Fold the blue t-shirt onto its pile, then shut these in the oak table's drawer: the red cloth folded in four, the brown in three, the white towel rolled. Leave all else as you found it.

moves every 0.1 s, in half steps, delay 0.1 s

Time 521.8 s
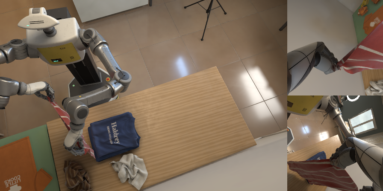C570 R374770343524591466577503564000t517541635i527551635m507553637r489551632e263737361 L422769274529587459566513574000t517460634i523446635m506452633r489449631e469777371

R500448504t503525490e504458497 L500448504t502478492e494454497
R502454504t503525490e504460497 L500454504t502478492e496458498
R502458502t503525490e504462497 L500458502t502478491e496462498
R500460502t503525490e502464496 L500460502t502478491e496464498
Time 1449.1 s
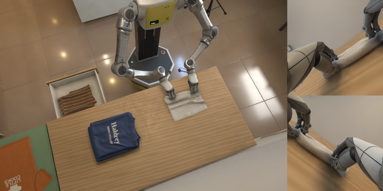C570 R561908390528579445534438429008t517541632i525564635m506566635r489563632e457851426 L602908401511579440483561577009t517459633i525434635m507434635r488437632e642873523

Rt499500500i500497499 Lt499499500r500502500
R500498500502500500500t499499501i500498500m500499500 L500498502502500500500t499500500i500503499e505494493
R500492500514500504500m500499500r500498499 L502492504512500503500t499501500i500502499r500501500e514484484
R500486502525500509500t499499500i500499500 L502486504523498507500t499503501i500501500r500498499
R498484502529500510500r500498500 L497484506531500510500t499504501i500499500m500500501r500496499
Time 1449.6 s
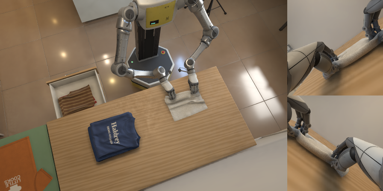C570 R561907390527581449535442426011t516538634i525564635m506565635r489562632e457849425 L602907402511581443482558579010t517461633i525434635m507434635r488438632e644871521

R496482502529500510500r500498500e499458476 L495482507531500512500
R498482504531500512500 L495480507531500510500t500502500
R500482502531500512500t500500501 L497480508531500510500t500501500i500501500
R500482502531500512500 L497482508531500510500t500501500e523456458
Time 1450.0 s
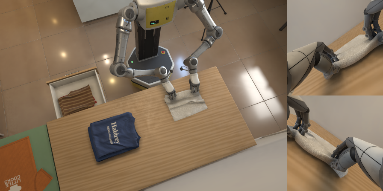C570 R561905391520593469539463416012t516536633i525564635m507565635r489560632e456841421 L602904403504593463478537590016t516465634i525433635m507434636r488434631e649864515

R498484504531500512500 L497484508531500510500
R497486506531500512500 L497488508531500510500
R497490508529500510500m500499500r500499500e515454480 L497492510531500510500t500499500i500501500
R497494510529500510500 L495494511531500512500
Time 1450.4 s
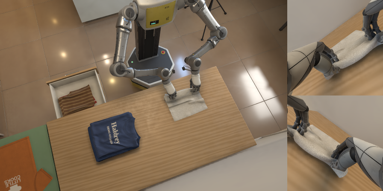C570 R560902392512599492541487410013t516535635i525564635m507565635r489560632e457832416 L601902406496599485476514596017t516467634i525433635m507434636r488434631e653856507

R495496509531500512500 L495494509531500512500t500498500
R497494510531500512500 L497494510531500510500
R497494510529500511500 L497494510531500510500t500498500
R495496509529500511500 L497496510531500510500
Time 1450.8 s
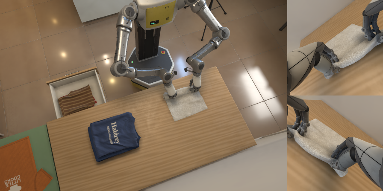C570 R559902395505599514541511410012t516535635i525564635m507564635r489559632e460823413 L600902409488599508476489596016t516466635i525434636m507434636r488434631e654849501

R495496509531500512500 L495496509531500510500t500498500i499501500e496470463
R497496510531500512500 L495496509529500510500m500500499e494472465
R497496510529500510500 L497496510529500510500
R497498506527500509500 L499498506527500509500t500499499i500501499
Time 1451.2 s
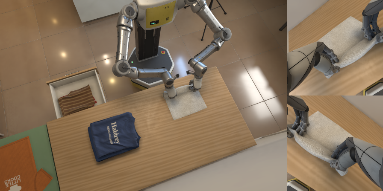C570 R558901398496593537539535415012t516535635i525564635m507564635r489559632e465817410 L599901412480593531477465591015t516465635i524434636m507433636r488434631e654844494

R500502502525500509500 L500502500525500509500
R500504500523500509500 L500504500525500509500t500501500i501499500m500500501
R500504498523500509500 L500504500525500509500
R500504498525500509500 L500504498523500507500
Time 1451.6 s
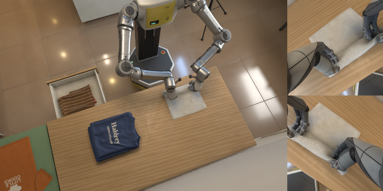C570 R558902399491583555536554424012t516535635i525564635m507564635r489559632e470815410 L598902413473583549481446582013t516464634i524435635m507434635r488434631e651841488

R500504500525500511500t500499500i500502501m500502501r500508500 L500502498523500507500
R498504500523500509500i500503501 L500504500525500509500
R500504500521500509500m500502500e542510505 L500504500523502509500
R500502502513500506500i500501500
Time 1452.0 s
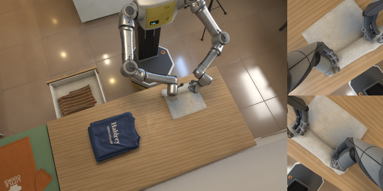C570 R558903399485570569532570436013t516535635i525565636m507565636r489564631e477816410 L598902413468570564485430570015t516465635i525434635m507434636r488434631e646839481

L498498502504500500500
Rm500502500
hold
R498496502498500500500t500499500i500501500m500502500r500501500 L500498504496500498500t500501500i500499500m500499500r500499500
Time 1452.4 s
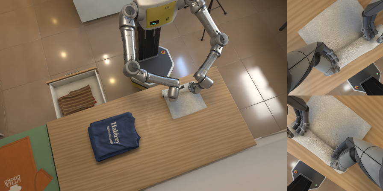C570 R558903400484566574530574440014t516535635i525566636m507566635r489566631e481817410 L598903413467565568487425565015t516465635i525434635m507434636r488434631e644839479

R498486504488500497500m500502501 L500486504487500494500
R495474507477500491500i500501500 L497474508477500491500
R495466511471500490500m500501500 L495466509473500491500
R494468513471500490500t500499500i500501500r500501500 L497468512473500491500t500501500i500499500m500499500r500499500
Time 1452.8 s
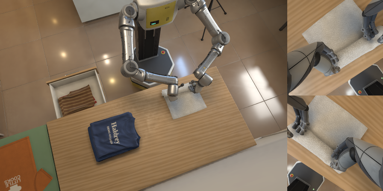C570 R558900400486573567532568434017t516534635i525567636m507568636r489567632e476814409 L598900413470573561484433572016t516466635i525433635m507433636r488433631e648838482

R495480511471500489500t499496500i500505500m500504500r500505500 L497480510471500490500t499504500i500496500m500495500r500495500
R497492510473500489500t499492500i500508500m500507500r500508500e472494501 L497492510471500490500t499508500i500492500m500492500r500492500
R497496512473500489500t498490500i500510500m500510500r500510500 L497496510471500490500t498510500i500490500m500490500r500490500
R497496512471500489500t498489500i500511500m500511500r500511500 L497496510471500490500t498511500i500489500m500489500r500489500
